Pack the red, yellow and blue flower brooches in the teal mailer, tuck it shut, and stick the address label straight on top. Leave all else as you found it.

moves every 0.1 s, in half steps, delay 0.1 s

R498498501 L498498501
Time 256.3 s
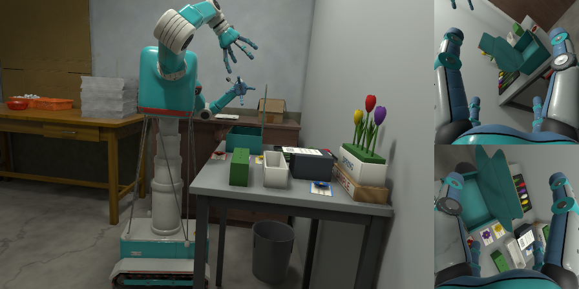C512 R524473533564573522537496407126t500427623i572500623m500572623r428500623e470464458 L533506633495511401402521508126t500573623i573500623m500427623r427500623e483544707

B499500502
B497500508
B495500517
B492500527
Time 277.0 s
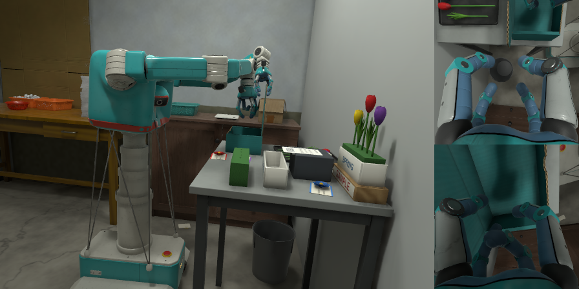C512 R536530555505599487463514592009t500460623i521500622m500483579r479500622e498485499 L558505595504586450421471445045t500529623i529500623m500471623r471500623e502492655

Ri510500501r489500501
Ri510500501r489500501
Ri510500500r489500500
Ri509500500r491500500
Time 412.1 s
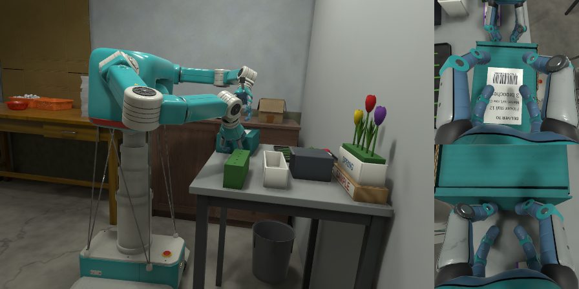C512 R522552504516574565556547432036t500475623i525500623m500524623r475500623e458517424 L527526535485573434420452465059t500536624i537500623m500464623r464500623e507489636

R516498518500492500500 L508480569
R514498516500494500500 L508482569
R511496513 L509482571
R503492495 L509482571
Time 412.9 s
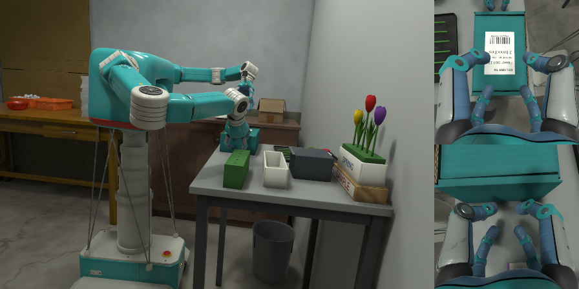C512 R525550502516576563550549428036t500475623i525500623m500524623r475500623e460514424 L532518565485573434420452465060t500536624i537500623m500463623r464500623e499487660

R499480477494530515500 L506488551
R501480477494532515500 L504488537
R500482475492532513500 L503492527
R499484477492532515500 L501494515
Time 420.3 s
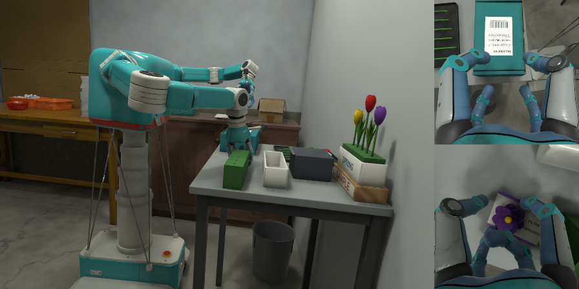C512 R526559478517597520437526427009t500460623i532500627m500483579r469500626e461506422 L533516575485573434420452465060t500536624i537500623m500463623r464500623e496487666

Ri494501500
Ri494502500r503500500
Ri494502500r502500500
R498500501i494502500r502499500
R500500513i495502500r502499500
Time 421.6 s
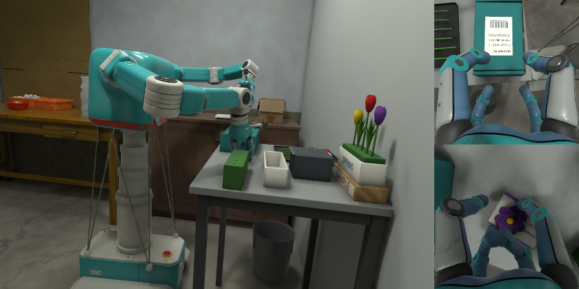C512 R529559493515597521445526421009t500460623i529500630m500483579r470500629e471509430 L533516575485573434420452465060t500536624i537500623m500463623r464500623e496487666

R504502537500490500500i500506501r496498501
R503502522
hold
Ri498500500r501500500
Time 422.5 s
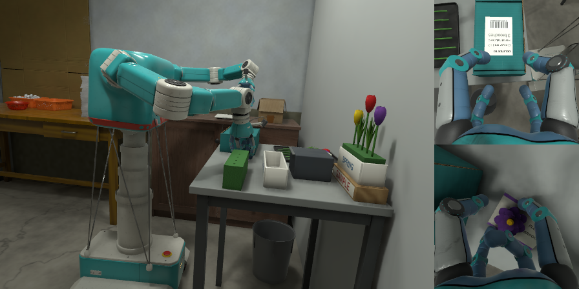C512 R530559499514596522449526418009t500460623i530500629m500483579r465500628e474510433 L533516575485573434420452465060t500536624i537500623m500463623r464500623e496487666

Ri506500498r494500498
Rr498500499
Ri506500498
Ri509500499r502500501
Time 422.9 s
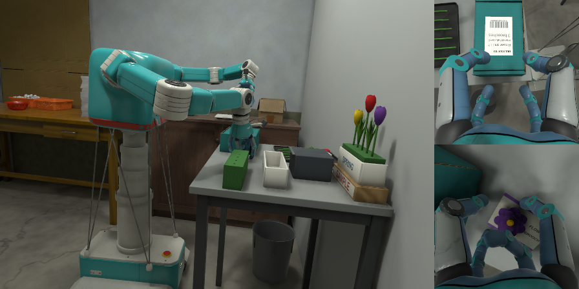C512 R530559499514596522449526418009t500460623i534500627m500483579r461500626e474510434 L533516575485573434420452465060t500536624i537500623m500463623r464500623e496487666

Ri507500500r503500501
Ri502500501r504500501
Ri499500501r504500501
Ri497500501
Rr504500500
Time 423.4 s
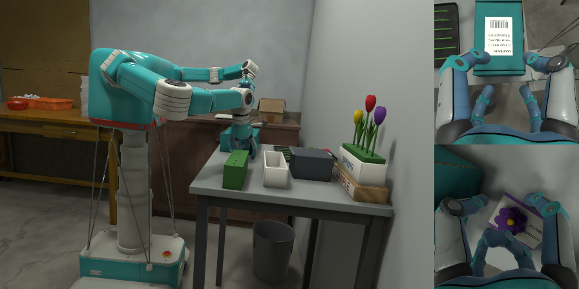C512 R529559499513596523449526418009t500460623i539500627m500483579r463500628e474510434 L533516575485573434420452465060t500536624i537500623m500463623r464500623e496487666

R500498500t500505500i496500496m500509518r503500495
R499484498t500500501i502500496m500545542r498500494
R499464496t500499500m500553540
R496446495501498497500m500541524r494500498
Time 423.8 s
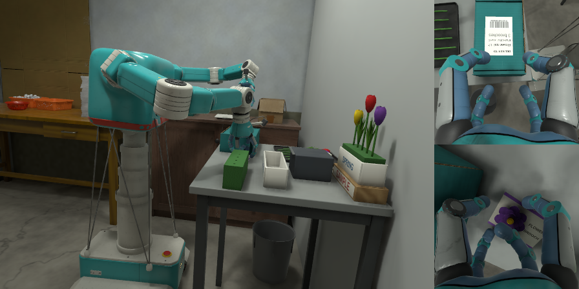C512 R530556499514596522449526418036t500461623i538500624m500511615r464500623e474508433 L533516575485573434420452465060t500536624i537500623m500463623r464500623e496487666

R491436491504498494500i502500499m500528508r497500500
R484428484511498490500
R474428479516498484500
R469430477521496480500r500500501
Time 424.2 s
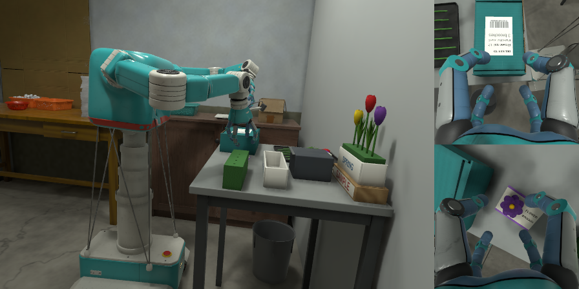C512 R526541496521593530453536419064t500460623i539500623m500538623r460500623e468502426 L533516575485573434420452465060t500536624i537500623m500463623r464500623e496487666

R469432477523496480500m500502500
R472440478520496483500
R475450483518496485500
R483462487513496489500
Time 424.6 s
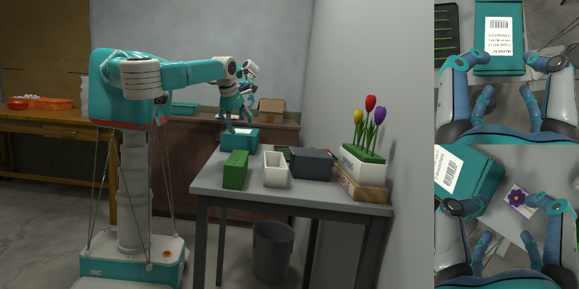C512 R521529491532584544462554425066t500460623i540500623m500540623r460500623e454497417 L533516575485573434420452465060t500536624i537500623m500463623r464500623e496487666

R488474489508498493500
R494484494505500496500
hold
R498498501
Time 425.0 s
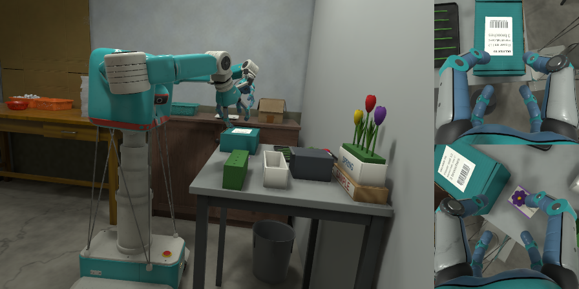C512 R519525490535581548464558427066t500460623i540500623m500540623r460500623e450495415 L533516575485573434420452465060t500536624i537500623m500463623r464500623e496487666

hold
R498498501
hold
hold
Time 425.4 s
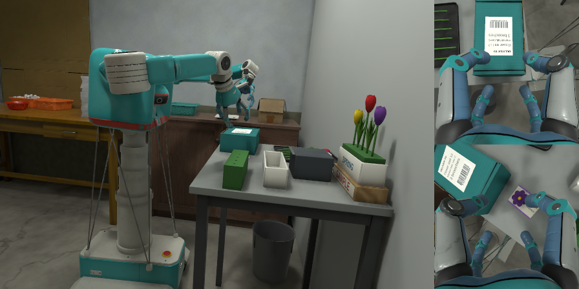C512 R519525490534581548464558427066t500460623i540500623m500540623r460500623e450495415 L533516575485573434420452465060t500536624i537500623m500463623r464500623e496487666

hold
hold
hold
hold
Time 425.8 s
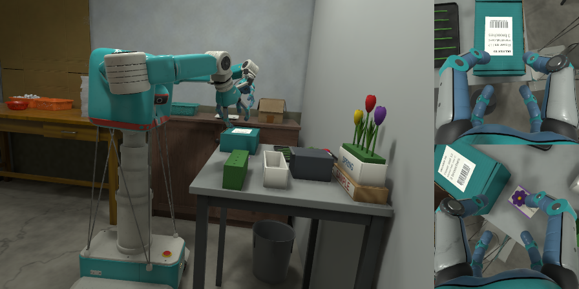C512 R519525490534581548464558427066t500460623i540500623m500540623r460500623e450495415 L533516575485573434420452465060t500536624i537500623m500463623r464500623e496487666

done
